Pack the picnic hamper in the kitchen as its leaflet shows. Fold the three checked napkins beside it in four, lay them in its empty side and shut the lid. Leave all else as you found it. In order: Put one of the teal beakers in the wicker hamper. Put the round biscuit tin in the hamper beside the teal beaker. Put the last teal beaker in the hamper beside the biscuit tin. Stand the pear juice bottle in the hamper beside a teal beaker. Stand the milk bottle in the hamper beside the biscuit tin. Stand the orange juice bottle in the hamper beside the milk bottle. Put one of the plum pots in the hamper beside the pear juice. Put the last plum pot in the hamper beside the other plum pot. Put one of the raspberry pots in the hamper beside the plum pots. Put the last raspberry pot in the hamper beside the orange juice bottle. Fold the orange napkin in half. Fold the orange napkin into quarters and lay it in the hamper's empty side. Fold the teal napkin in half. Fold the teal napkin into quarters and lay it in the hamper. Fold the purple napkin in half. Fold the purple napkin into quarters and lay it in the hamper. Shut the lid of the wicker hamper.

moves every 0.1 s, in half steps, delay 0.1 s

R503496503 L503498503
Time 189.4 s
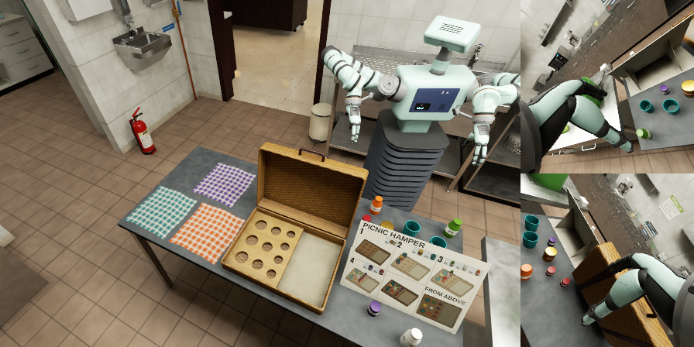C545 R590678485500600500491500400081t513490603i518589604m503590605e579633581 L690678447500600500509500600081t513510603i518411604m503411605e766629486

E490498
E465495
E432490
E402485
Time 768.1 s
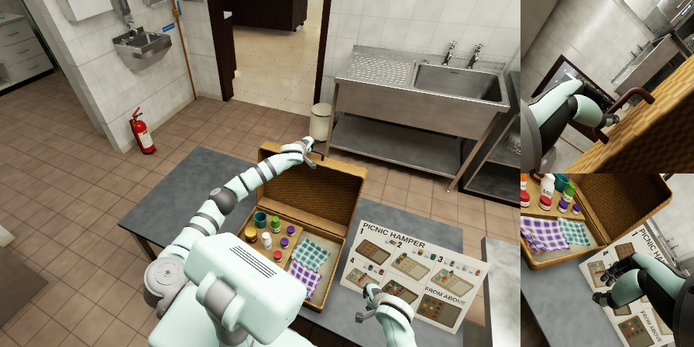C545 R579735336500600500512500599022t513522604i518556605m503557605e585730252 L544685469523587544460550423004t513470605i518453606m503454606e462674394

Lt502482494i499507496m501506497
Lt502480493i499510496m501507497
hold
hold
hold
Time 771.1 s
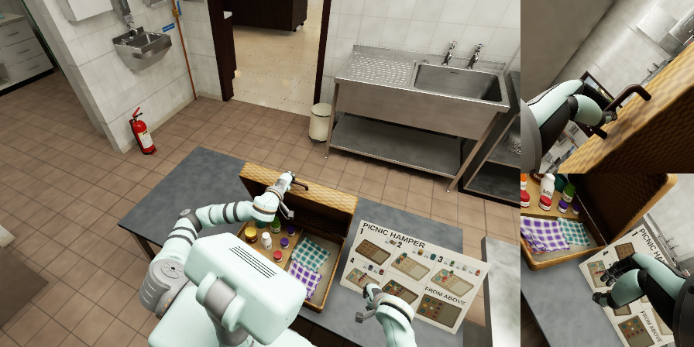C545 R579735336500600500512500599022t513522604i518556605m503557605e585730252 L522686424533570564469572438000t513464604i517454604m504457605e431699392

L476514457509500495500e480520488
L476514460509500495500
L476516460507500497500
L478518459507500497500
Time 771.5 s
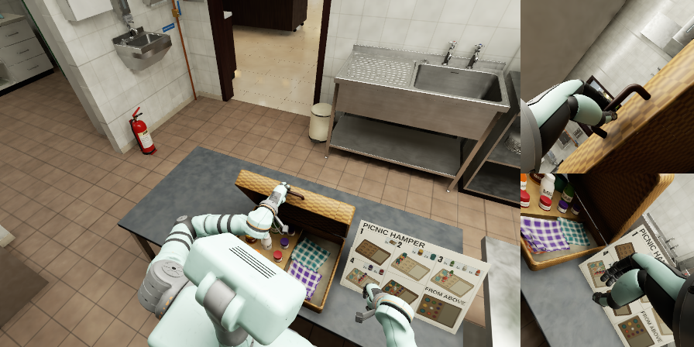C545 R579735336500600500512500599022t513522604i518556605m503557605e585730252 L518689416535565568471576443000t513464604i517454604m504457605e427705389

L478520459509500495500
L477520462509500495500e482522484
L477522462507500497500e482518484
L478522463506500498500e482520481
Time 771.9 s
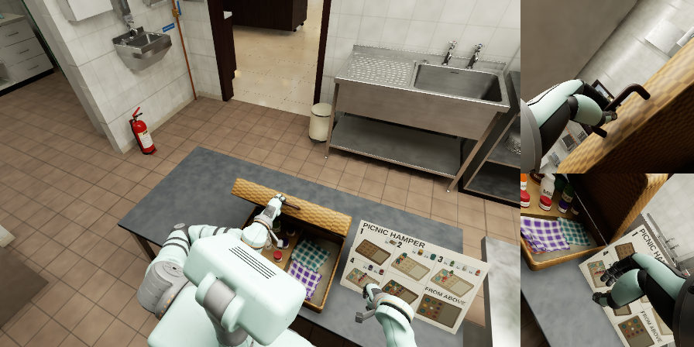C545 R579735336500600500512500599022t513522604i518556605m503557605e585730252 L513694408537559572473581448000t513464604i517454604m504457605e422711385

L478524463506500498500e482520481
L478526463506500495500e482520481
L480526465506500495500e484520480
L480526465506500498500e483518478
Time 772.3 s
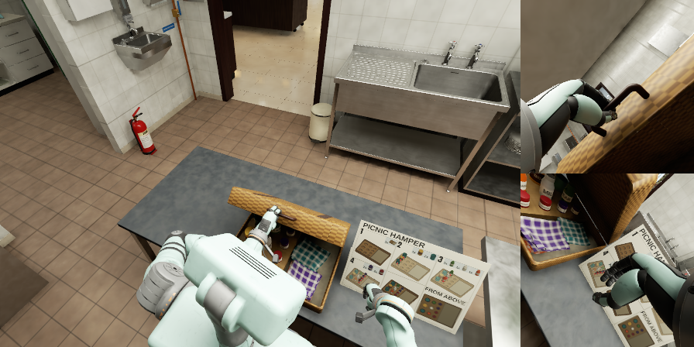C545 R579735336500600500512500599022t513522604i518556605m503557605e585730252 L509700399539553575476585453000t513464604i517455604m504458605e418715380

L480528465506500498500e483518478
L481530467505500496500e483516478
L481530467506500498500e483516478
L482532468506500498500e483514478
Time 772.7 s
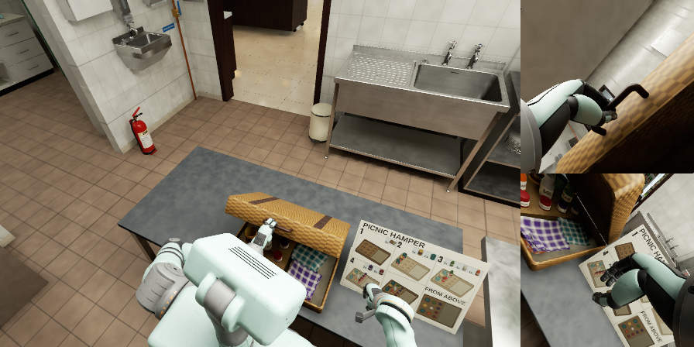C545 R579735336500600500512500599022t513522604i518556605m503557605e585730252 L505707391540549578478587457000t513463604i517455604m504458605e414720375

L481532469505500496500t500487495e484514480
L482532471505500496500e484514480
L485534471506500498500e485514478
L483534472506500498500e485512478
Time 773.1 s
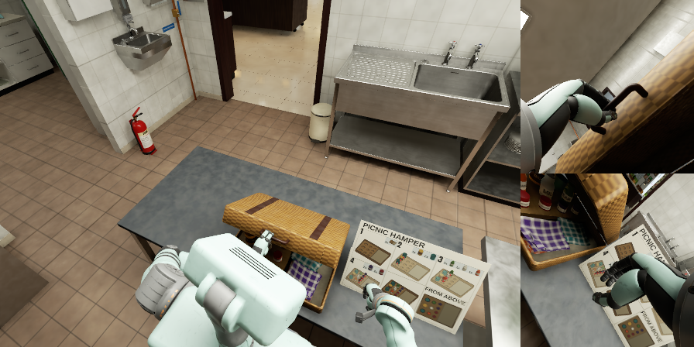C545 R579735336500600500512500599022t513522604i518556605m503557605e585730252 L502715385541544580480590461000t513463604i517455604m504458604e410723371

L483536472e488512479
L484538474503500498500e488512479
L486538476t499487495e488512479
L486538476e490512478
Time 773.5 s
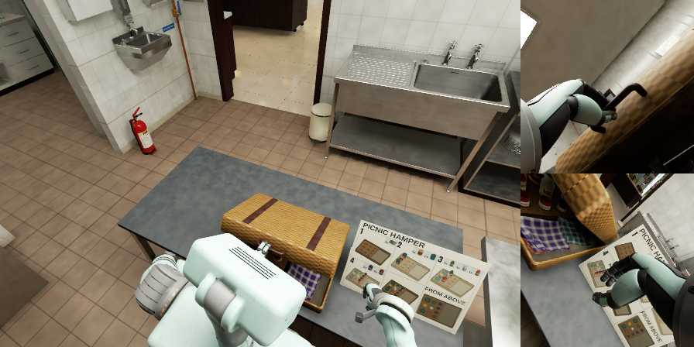C545 R579735336500600500512500599022t513522604i518556605m503557605e585730252 L499724379542541581482591464000t513463604i517455604m504458604e408726366

L487538477e491510479
L485538478e491510479
L487538480497500502500e492510481
L489536483
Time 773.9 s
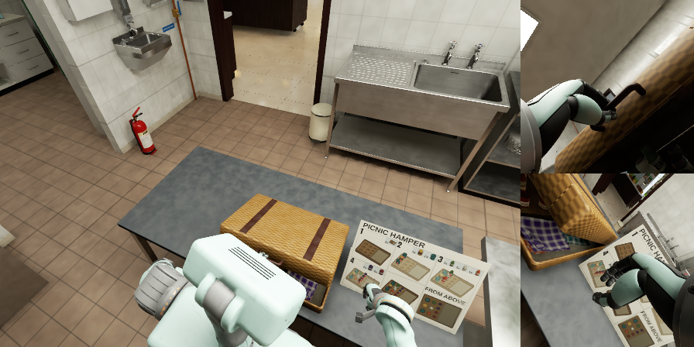C545 R579735336500600500512500599022t513522604i518556605m503557605e585730252 L496733374542541581482591463000t512463604i517455604m504458604e405728361

L489534483494500502500
L490534485493500503500
L490530487493500503500
L491528489493500503500
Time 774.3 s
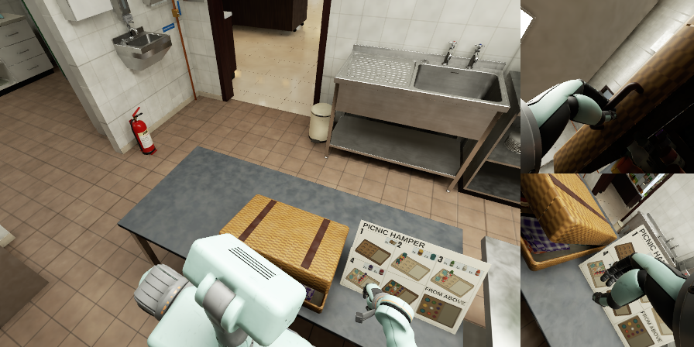C545 R579735336500600500512500599022t513522604i518556605m503557605e585730252 L495742371541545579480589460000t512463604i517455604m504458604e404731356

L494526489493500503500
L493526491491500505500e499502493
L494522492493500503500e500500497
L494520492493500503500i500508497
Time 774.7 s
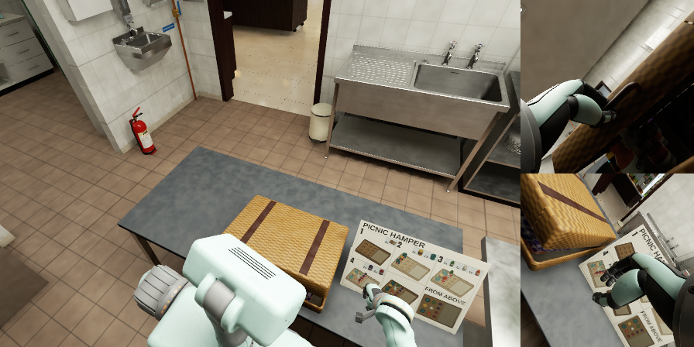C545 R579735336500600500512500599022t513522604i518556605m503557605e585730252 L493748369539551577477586455000t512463604i517455604m504458604e403732354

L495518494494500505500
L495516494494500505500
L495514494494500502500
L496510495494500502500
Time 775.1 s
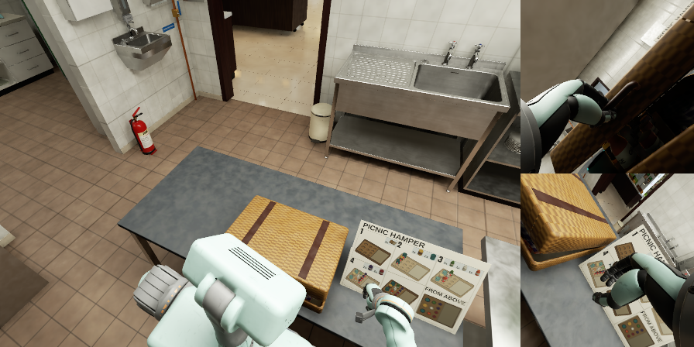C545 R579735336500600500512500599022t513522604i518556605m503557605e585730252 L493753367538556574475583450000t512463604i517456604m504458604e403732352

L496508495
L496506495497500502500
L496504498
L496502498497500500500
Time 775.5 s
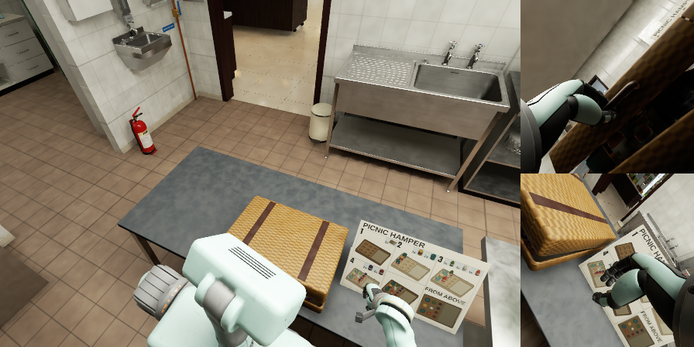C545 R579735336500600500512500599022t513522604i518556605m503557605e585730252 L493756367537558573474581448000t512463604i517456604m504458604e403733351

L498500497
hold
hold
L496500498498502501500
L498506497497502502500
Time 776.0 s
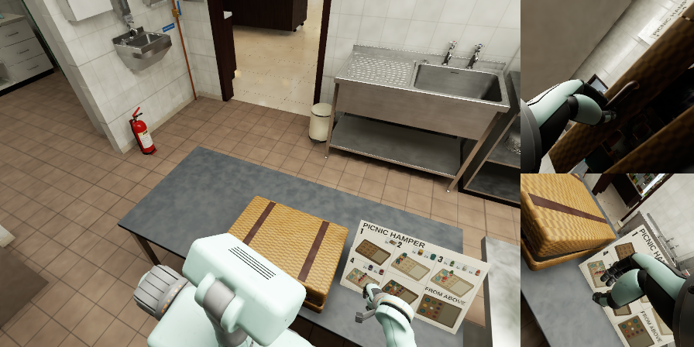C545 R579735336500600500512500599022t513522604i518556605m503557605e585730252 L492757367537559572474581447000t512463604i517456604m504458604e403733351

L496510495495500504500
L495512497494500502500
L496512495494500502500
L496512495493500503500
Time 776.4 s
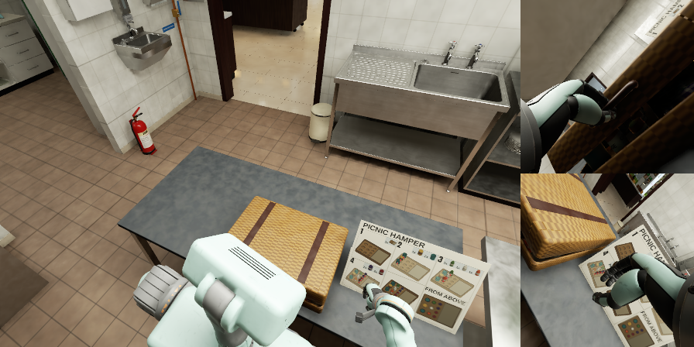C545 R579735336500600500512500599022t513522604i518556605m503557605e585730252 L492759366536562570472579445000t512463604i517456604m504458604e402733350

L498512497493500503500t502486494e502500503
L496512498494500505500t501486494e504500505
L496512495495500504500i500507497
L498510497494500502500
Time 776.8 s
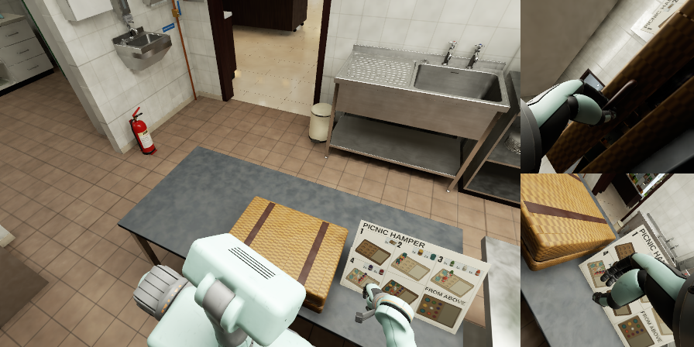C545 R579735336500600500512500599022t513522604i518556605m503557605e585730252 L492763366534566567470575441000t513462604i518456604m504458604e403733350

L498508497494500502500
L498508497494500502500i499506498
L498506497
L498504497497500502500
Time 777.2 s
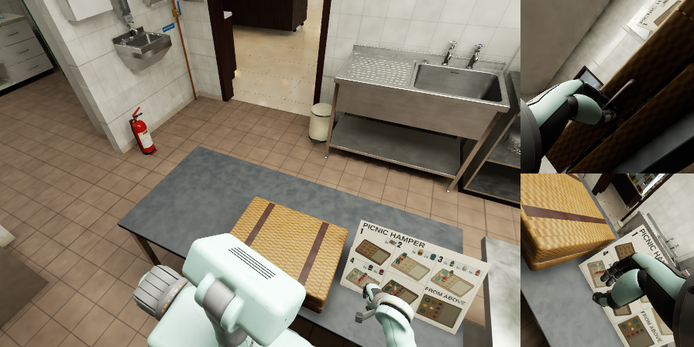C545 R579735336500600500512500599022t513522604i518556605m503557605e585730252 L492766365533570564469572438000t513462604i518456604m504458604e403734350

L499504498497500502500t500487494i499508497m500504498
L497502500
L496500498498500501500
hold
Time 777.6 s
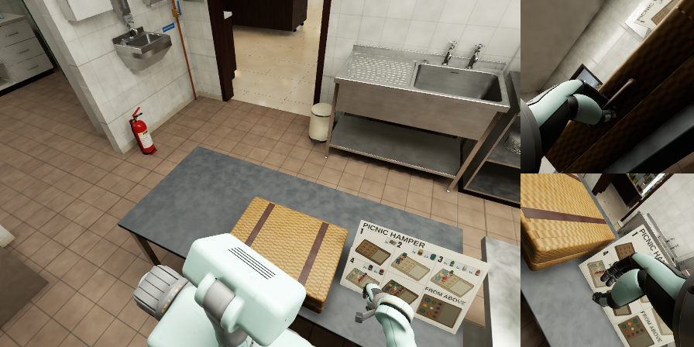C545 R579735336500600500512500599022t513522604i518556605m503557605e585730252 L492768365532571563468570436000t512462604i518455605m504459604e403734349

L499496498
hold
Lt500490496i499506498m500503499
Lt500497499i500502500m500501500
Lt500501500i500499500m500499500
Lt500501500i500499500m500498500
Lt500501499i500498499
Lt500502500i500497500m500497500
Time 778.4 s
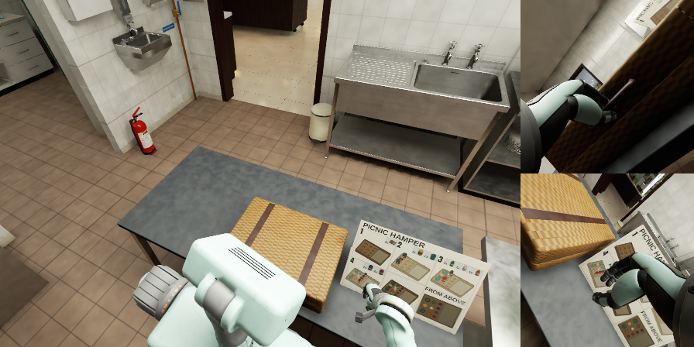C545 R579735336500600500512500599022t513522604i518556605m503557605e585730252 L492768365531572562467570436000t513464604i518454605m504457605e403734349

Lt500506500i500494500m500493500
Lt500513501i500489501m500487501
hold
Lt500509500i500495500
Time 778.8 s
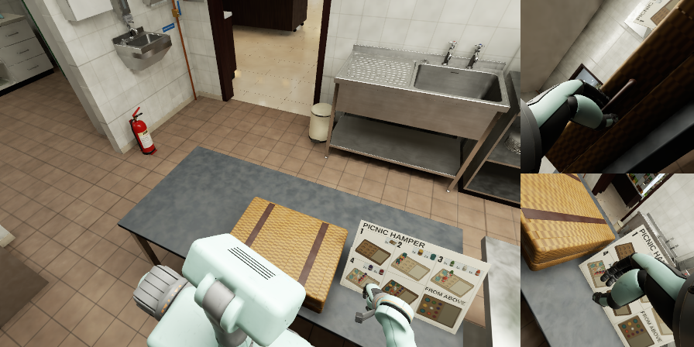C545 R579735336500600500512500599022t513522604i518556605m503557605e585730252 L491768365531572562467570436012t513472604i518446605m504448605e403734349

Lm500497500
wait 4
Li499500500
hold
L500498500
L501498502
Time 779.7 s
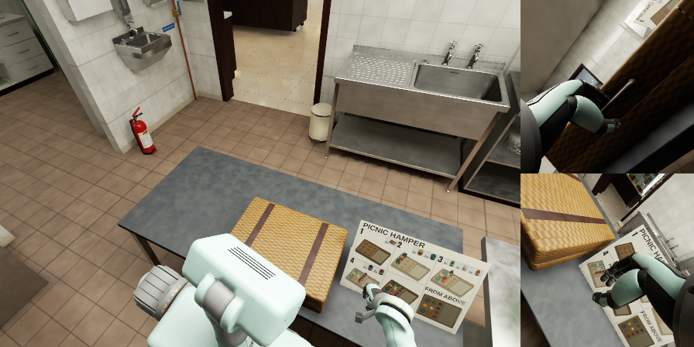C545 R579735336500600500512500599022t513522604i518556605m503557605e585730252 L492768365531572562467570436022t513478604i517443605m503444605e403734349

Lm500499500
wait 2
L496490495
L493482488m500498501
L489474483
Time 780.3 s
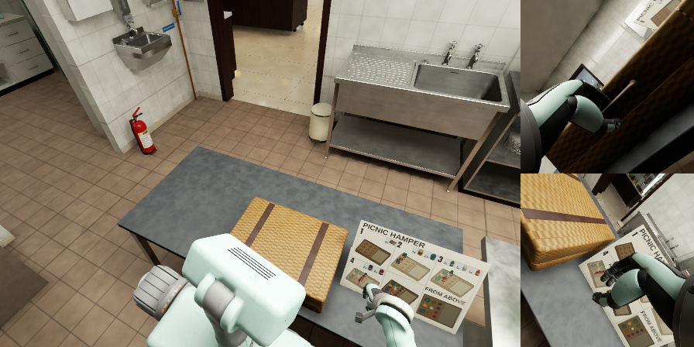C545 R579735336500600500512500599022t513522604i518556605m503557605e585730252 L491767364531572562467570436022t513478604i517443605m503443605e402734349

L486466483e487494500
L486462488e487490506
L486460496m500501499e485488507
L484462505502500499500
